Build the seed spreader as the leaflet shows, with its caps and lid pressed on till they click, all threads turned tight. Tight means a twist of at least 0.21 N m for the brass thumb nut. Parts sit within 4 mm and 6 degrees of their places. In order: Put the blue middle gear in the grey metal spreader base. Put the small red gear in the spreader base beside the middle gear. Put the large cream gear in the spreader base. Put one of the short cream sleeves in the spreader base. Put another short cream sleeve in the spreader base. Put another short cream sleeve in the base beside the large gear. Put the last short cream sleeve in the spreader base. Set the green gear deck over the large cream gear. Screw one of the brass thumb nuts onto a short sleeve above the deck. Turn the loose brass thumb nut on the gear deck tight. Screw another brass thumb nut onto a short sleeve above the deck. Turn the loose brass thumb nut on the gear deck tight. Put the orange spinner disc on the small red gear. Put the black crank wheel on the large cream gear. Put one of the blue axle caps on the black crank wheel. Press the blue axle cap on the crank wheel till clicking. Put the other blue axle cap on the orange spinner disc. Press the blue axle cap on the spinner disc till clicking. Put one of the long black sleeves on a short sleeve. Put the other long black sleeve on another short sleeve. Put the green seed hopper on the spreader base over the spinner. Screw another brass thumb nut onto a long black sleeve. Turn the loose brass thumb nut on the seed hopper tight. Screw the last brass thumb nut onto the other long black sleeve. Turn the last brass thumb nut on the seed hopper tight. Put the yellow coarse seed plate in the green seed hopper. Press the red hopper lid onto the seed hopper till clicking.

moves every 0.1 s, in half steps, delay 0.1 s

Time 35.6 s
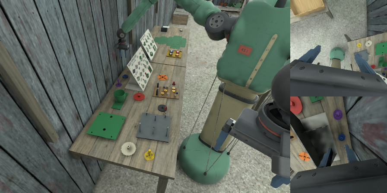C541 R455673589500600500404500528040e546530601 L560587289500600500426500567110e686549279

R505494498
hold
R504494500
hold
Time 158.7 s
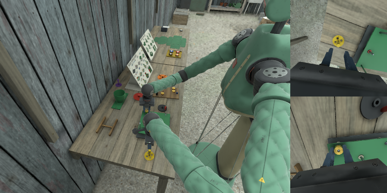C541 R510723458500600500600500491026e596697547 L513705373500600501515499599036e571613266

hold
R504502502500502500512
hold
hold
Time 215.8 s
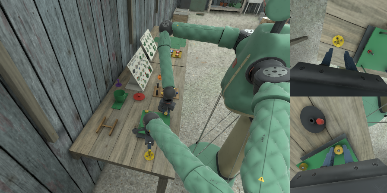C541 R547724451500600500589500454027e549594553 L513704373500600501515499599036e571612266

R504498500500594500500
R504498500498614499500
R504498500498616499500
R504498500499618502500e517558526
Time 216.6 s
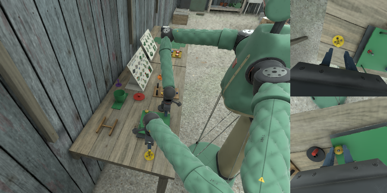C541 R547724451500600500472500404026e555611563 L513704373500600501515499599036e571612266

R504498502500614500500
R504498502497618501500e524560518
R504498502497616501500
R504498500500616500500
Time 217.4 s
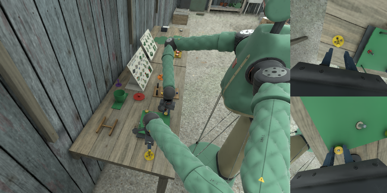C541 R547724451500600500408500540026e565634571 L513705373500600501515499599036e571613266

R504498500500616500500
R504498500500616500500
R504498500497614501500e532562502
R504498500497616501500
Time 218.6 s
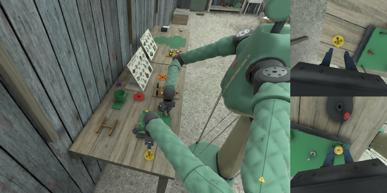C541 R547724452500600501595500532026e586670571 L513705373500600501515499599036e571612266

hold
R504498500497500501512
hold
hold
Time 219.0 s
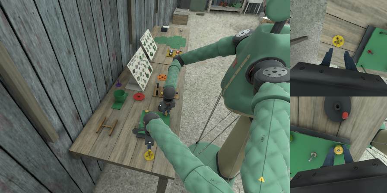C541 R547724452500600500595500530026e587671571 L513705373500600501515499599036e571612266

R504498500500500500500
R502498501500474500500e483482498
R501498503500430500500
R501496503500398500500e459442507
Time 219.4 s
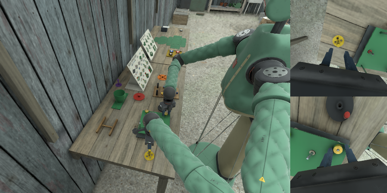C541 R547724451500600500590500544038e586670571 L513705373500600501515499599036e571613266

R502496501500388500500
R502496501500386500500e460440501
R502498501500386500500
R502496501500384500500e461438497
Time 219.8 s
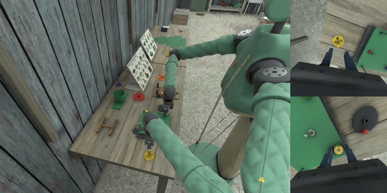C541 R547724451500600500529500596038e578658573 L513705373500600501515499599036e571613266

R504496502500386500500
R502496501500386500500e464440492
R502498501500388500500
R502496501500384500500
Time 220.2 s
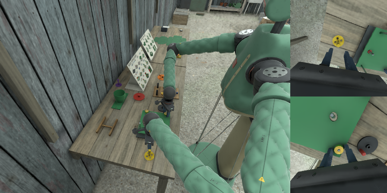C541 R547724451499600500448500586038e571645573 L513705373500600501515499599036e571612266

R502496501500384500500e467442486
R502496501500386500500
R502496501500386500500
R504498502500384500500e470444479
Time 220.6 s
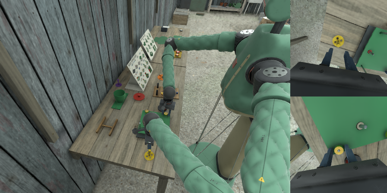C541 R547724451500600500402500517038e564632571 L513705373500600501515499599036e571613266

R504498502500386500500
R502496501500386500500
R502496501500386500500
R501496503502384501500e474446472
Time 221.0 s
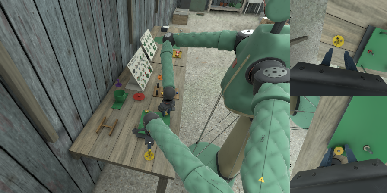C541 R547724451500600500422500437038e559621567 L513705373500600501515499599036e571613266

R504498502502388501500
R504496500500384500500
R504498502500386500500e478448472
R501496503500386500500
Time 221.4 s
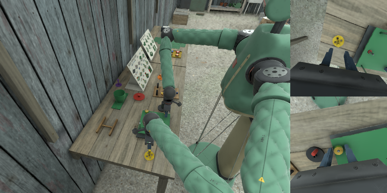C541 R547724451500600500494500400038e554610562 L513705373500600501515499599036e571612266

R502496501500384500500
R502496501500384500500
R504498502500384500500
R502498501500410500462e484462464
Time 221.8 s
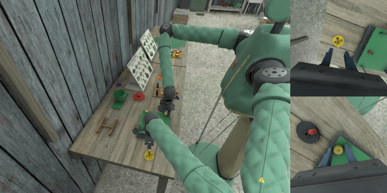C541 R547724451500600500571500430038e550598556 L513705373500600501515499599036e571613266

R502498501500456500500 Le489500508
hold
hold
hold
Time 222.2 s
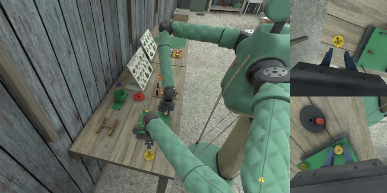C541 R547724451500600500589500454026e548592552 L513704373500600501515499599036e570612266

hold
R504496502500546500500
R504496502500590500500
R504496502500608500500
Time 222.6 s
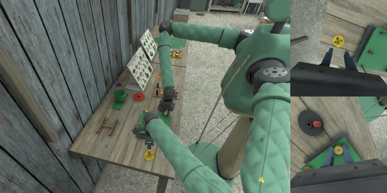C541 R547724451500600500577500436026e549594553 L513705373500600501515499599036e570612266

R504496500500610500500
R504496500498614499500
R504496500498614499500e517556524
R504496500500612500500
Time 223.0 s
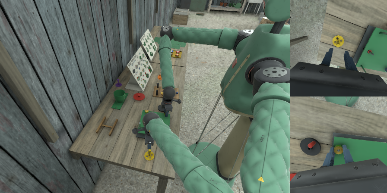C541 R547724451500600500507500400026e553605560 L513704373500600501515499599036e571612266

R504496500500612500500
R504496500500612500500
R504496500498612499500e520554518
R504496500498612499500
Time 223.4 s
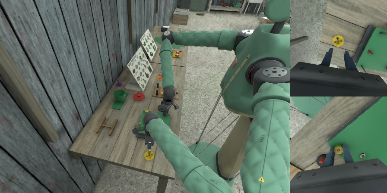C541 R547724451500600501433500426026e557616565 L513705373500600501515499599036e571612266

R504496500500612500500
R504496500500610500500
R504496500499610502500e523556511
R503496499499610502500
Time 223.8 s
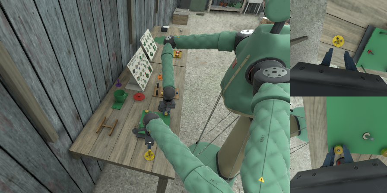C541 R547724452500600501400500498026e562627569 L513704373500600501515499599036e571612266

R503498499497612501500e526556510
R503498499497610501500
R503498499498612499500
R503498499498612499500e527558504
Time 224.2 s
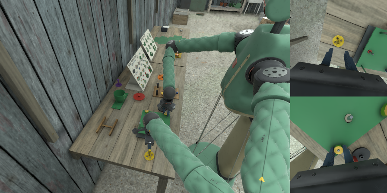C541 R547724451500600500430499571026e567638572 L513704373500600501515499599036e571612266

R502498501498612499500
R502498501500610500500
R502498501500604500500e528554498
R502498501499568502500
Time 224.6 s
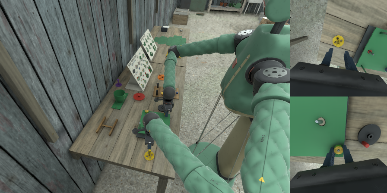C541 R547724451500600501502499600027e574650573 L513705373500600501515499599036e571612266

R502498501499528502492
hold
hold
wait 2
R502498501500528500500
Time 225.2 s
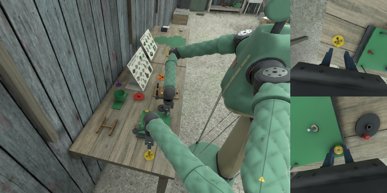C541 R547724451500600500522500597027e576654573 L513705373500600501515499599036e571612266

R502498501500552500500
R504498502500540500500
hold
R502498501
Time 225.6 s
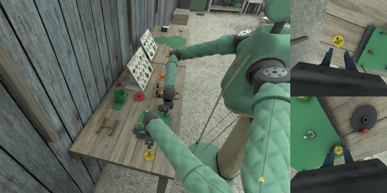C541 R547724451500600500545500589026e579659573 L513705373500600501515499599036e571612266

hold
R502498501500504500500
R502498501500526500500e504510495
R502498501500546500500
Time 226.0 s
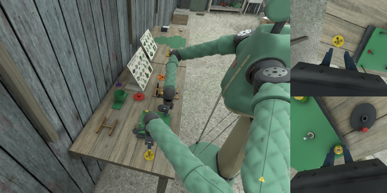C541 R547724451500600500549500587026e579659573 L513705373500600501515499599036e571612266

R504498502499536502500
R504498502499516502500
hold
hold
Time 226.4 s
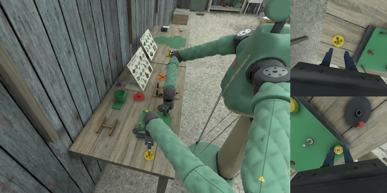C541 R547724451500600500565500576026e581662573 L513705373500600501515499599036e570612266

R502498501500518500500
R502498501500530500500
R504498502500524500500e503510495
hold
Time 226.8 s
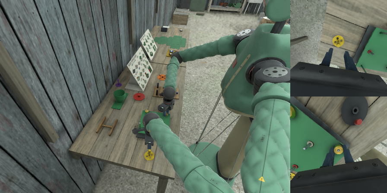C541 R547724451500600500574500567027e582664572 L513705373500600501515499599036e570612266

hold
R502498501500502500513 L498500486500498500500
L491504467500496500500
L486510447500492500500
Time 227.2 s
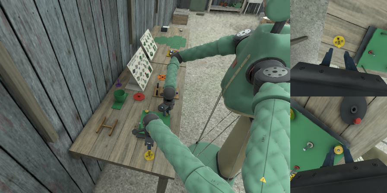C541 R547724451500600500575500566027e582664572 L513705371500600501514499599036e571612266

L482512436500490500500
L481512438499490502500
R504494502 L484510446499492502500
R503482504 L490506462500494500500
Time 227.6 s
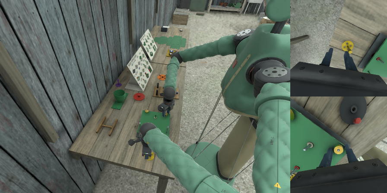C541 R547724451500600500576500565040e582664572 L508708358500600501508499600036e578610262

R503470508500500500490 L493502477
R503460526500496500500 L498500490
R505460549500492500500
R507474579500490500500e530462563
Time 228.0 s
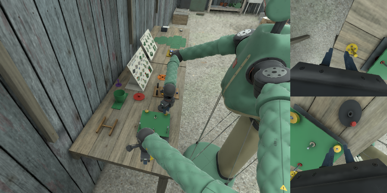C541 R547718455500600500575500567030e582662575 L507710353500600501506499600036e581609260

R508490599500486500500e547460578
R508500608500484500500e558462579
R508504608500484500500e563464577
R507504610500486500500e567462574
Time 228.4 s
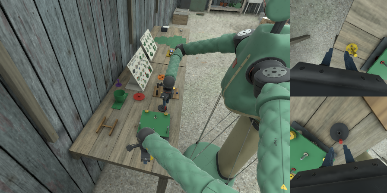C541 R548716476500600500567500574030e592653591 L507709353500600501506499600036e581609260

R507504610500486500500e567462568
R508504613500484500500e571458565
R508504613501484498500 L502496501
R509502611500484500500
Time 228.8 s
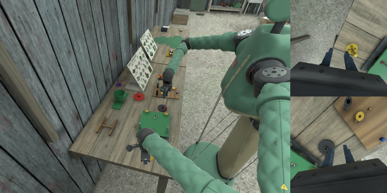C541 R550718499500600500558500581030e608645607 L507709353500600501506499600036e581610260

R508504613500484500500
R508504613500484500500e571460545
R506504612500484500500e566460538
R507502610500486500500e564462533
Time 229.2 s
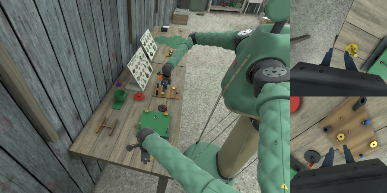C541 R551719522500600499548501587030e625636618 L507709353500600501506499600036e581610260

R508504613502486501500e565464531
R509504611502484501500
R509504611500484500500
R507502610500484500500
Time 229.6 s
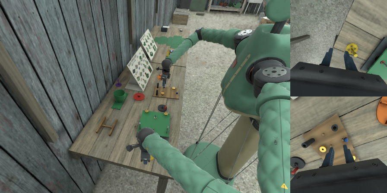C541 R552720546500600500538500592030e641628625 L507709353500600501506499600036e581610260

R507504610500484500500
R508504613500484500500e545472513
R507504610500486500500e540474510
R506502607502486501500e536478508
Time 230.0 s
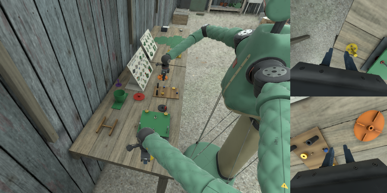C541 R553721569500600499527501596030e654622629 L507709353500600501506499600036e581610260

R507504605502486501500
R507502596500486500500
R507504583500488500500
R504512562502490501500
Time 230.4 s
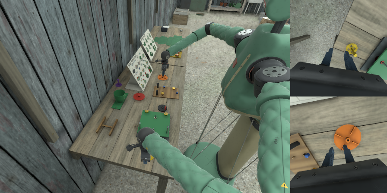C541 R555722591500600499517501599030e663617631 L507709353500600501506499600036e581610260

R502520541
R504520520500498500500
R504514506
R503506499
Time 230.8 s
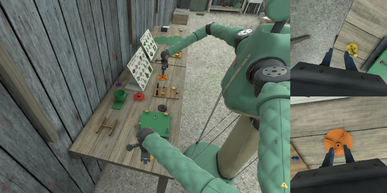C541 R555727598500600500513500599030e665617631 L507709353500600501506499600036e581610260

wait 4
R501498498
hold
hold
R501496498
